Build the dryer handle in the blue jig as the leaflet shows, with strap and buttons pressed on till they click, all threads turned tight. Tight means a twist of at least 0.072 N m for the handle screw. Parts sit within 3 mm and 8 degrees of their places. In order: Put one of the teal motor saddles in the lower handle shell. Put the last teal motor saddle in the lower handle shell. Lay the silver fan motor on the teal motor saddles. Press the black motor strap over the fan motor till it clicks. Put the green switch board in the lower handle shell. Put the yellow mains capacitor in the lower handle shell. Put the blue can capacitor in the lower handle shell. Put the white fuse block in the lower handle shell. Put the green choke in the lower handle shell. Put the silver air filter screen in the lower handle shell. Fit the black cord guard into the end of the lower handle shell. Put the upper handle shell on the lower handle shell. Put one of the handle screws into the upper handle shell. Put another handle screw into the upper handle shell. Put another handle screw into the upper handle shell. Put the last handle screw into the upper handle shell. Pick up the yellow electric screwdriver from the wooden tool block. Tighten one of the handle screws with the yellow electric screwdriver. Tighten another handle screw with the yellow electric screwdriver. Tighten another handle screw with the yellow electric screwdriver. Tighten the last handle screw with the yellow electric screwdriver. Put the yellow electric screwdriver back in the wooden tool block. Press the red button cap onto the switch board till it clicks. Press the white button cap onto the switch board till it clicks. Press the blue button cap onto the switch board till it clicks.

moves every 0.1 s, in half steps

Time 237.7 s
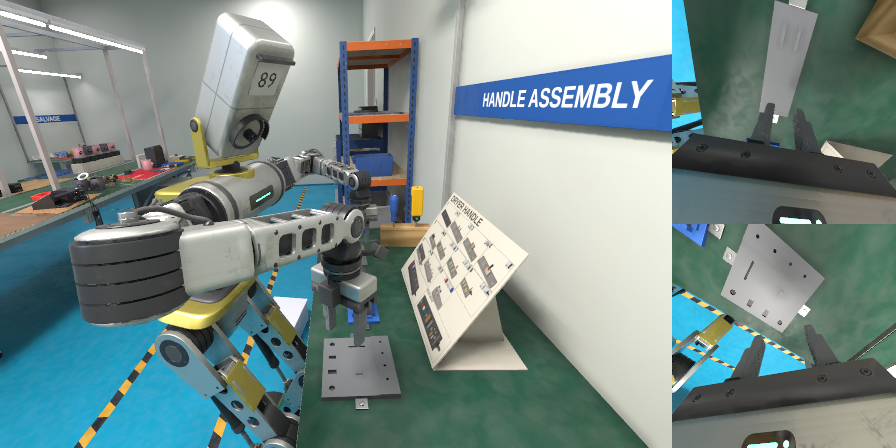C521 R500599367500600500575500434056e454533312 L518614506500600499600500501027e470552560

L511500610e422532509
L512500609e436528504
L512502609e452522500
L512500609
L514500610
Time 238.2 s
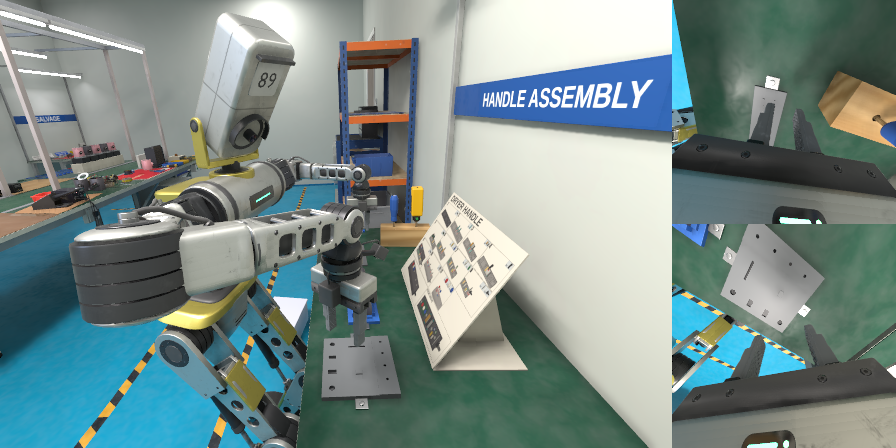C521 R500599367500600500575500434056e454533312 L521614535500600499600500501027e454559561

L512500609
L512502609e493506499
L512506606e500502500
L511526593e508500500
L511548574
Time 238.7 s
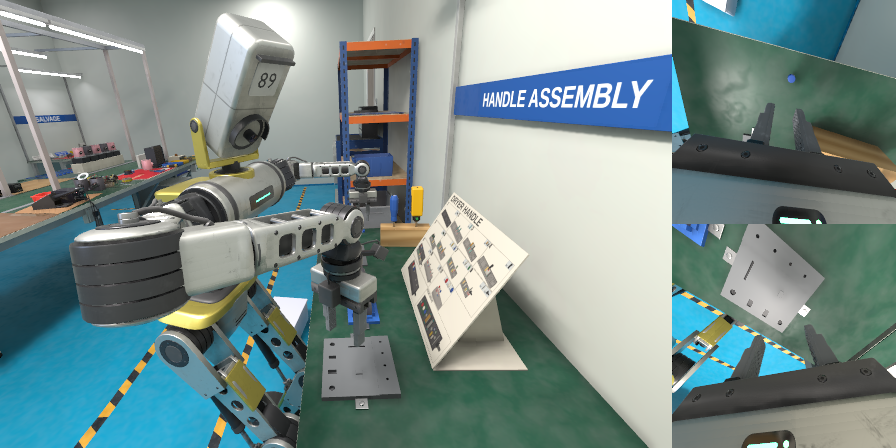C521 R500599367500600500575500434056e454533312 L524616563500600499600500501027e452560561

L507558544
L501554518503500500500
L501532504
hold
hold
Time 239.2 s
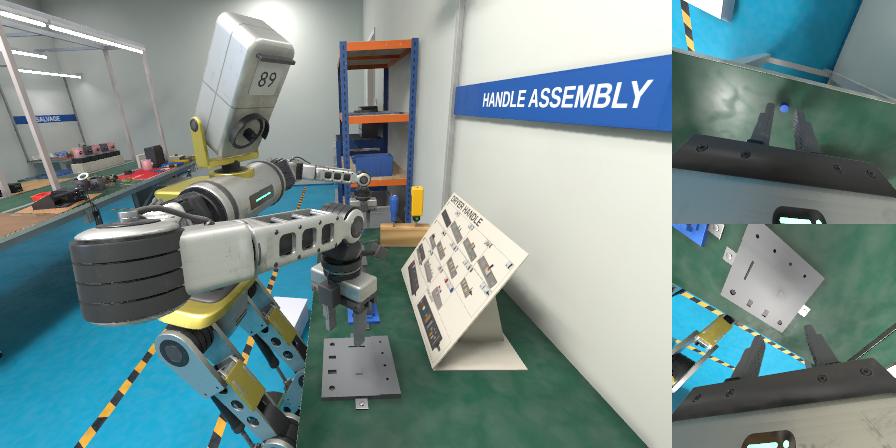C521 R500599367500600500575500434056e454533312 L525627569500600500600500501027e454559561

hold
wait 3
L500512500
L501522501
L503522500
L501514499
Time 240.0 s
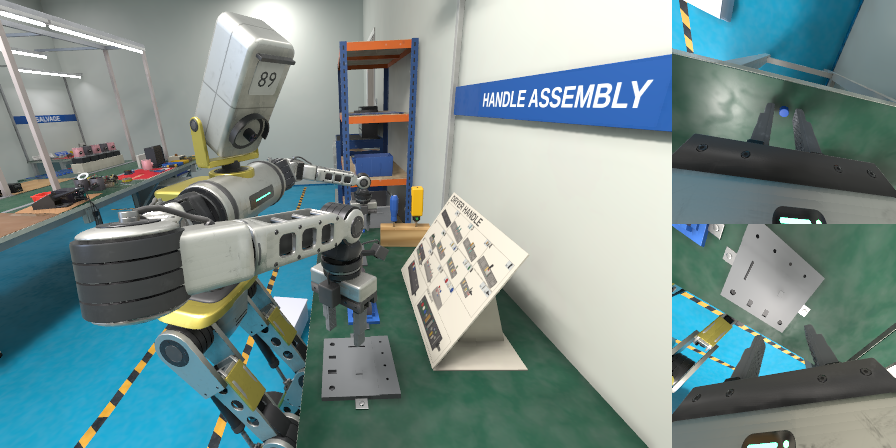C521 R500599367500600500575500434056e454533312 L525630570500600500600500501027e455558561

hold
hold
L500500500500500500480
hold
hold
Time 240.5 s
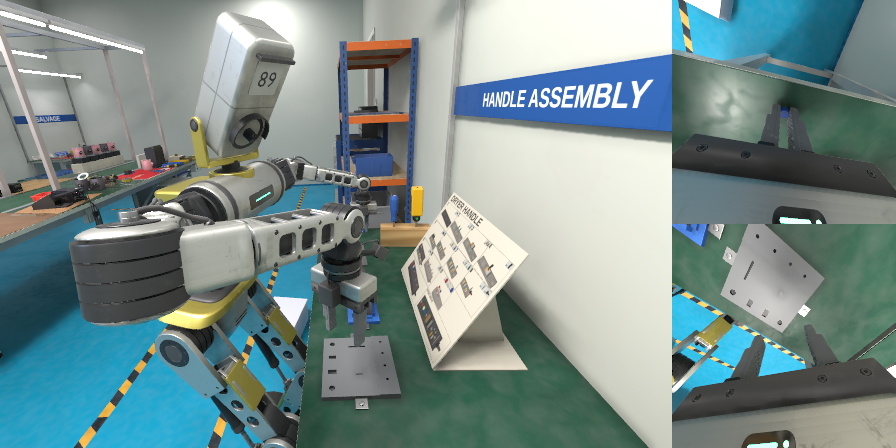C521 R500599367500600500575500434056e454533312 L525631569500600500600500501012e456558561

hold
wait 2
L500474500
L500448497e489506500
L499434479e484510498
L496434456
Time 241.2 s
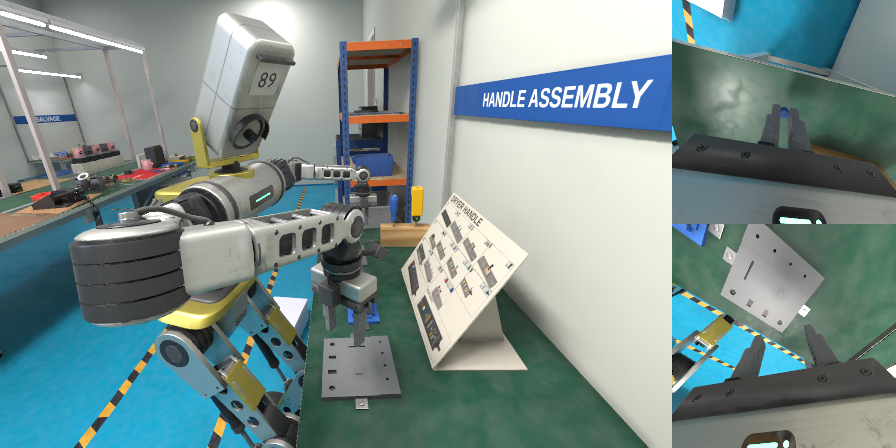C521 R500599367500600500575500434056e454533312 L525620566501600500600499501012e453560561

L492454426
L489482401
L488494388e500504500
L489498387
L488498388
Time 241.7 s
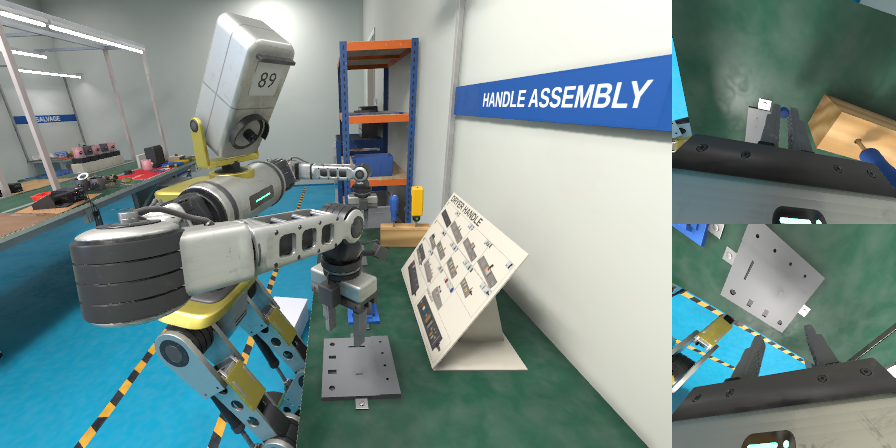C521 R500599367500600500575500434056e454533312 L522615540500600501600500501012e453560561

L489498387
L488498385
L489498387
L488498388
L488498388
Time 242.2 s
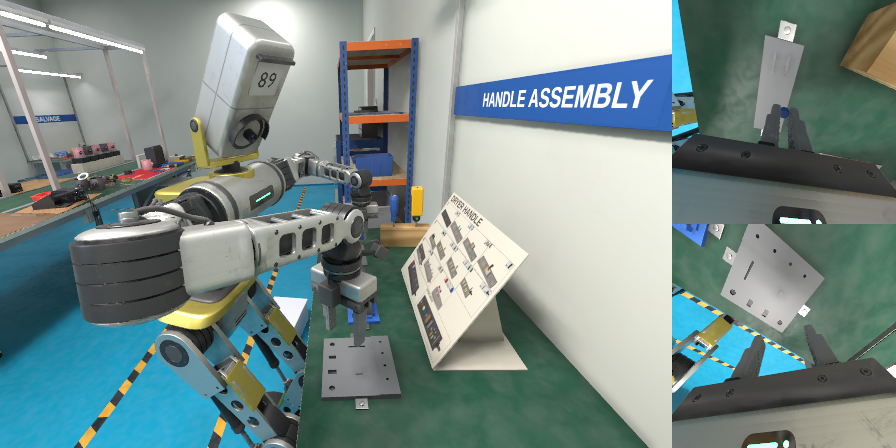C521 R500599367500600500575500434056e454533312 L519615509500600501600500501012e466554561

L488498388
L489498390
L489496390e609454451
L489496387
L491496388
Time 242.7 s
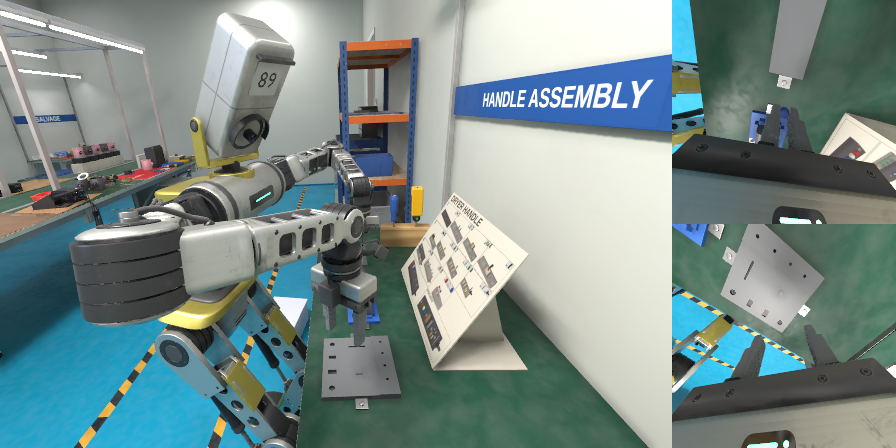C521 R500599367500600500575500434056e454533312 L515614479500600501600500501012e495543549

L488498388
L489496390
L491498394e578480394
L493510417e557492413
L496518445e534502441
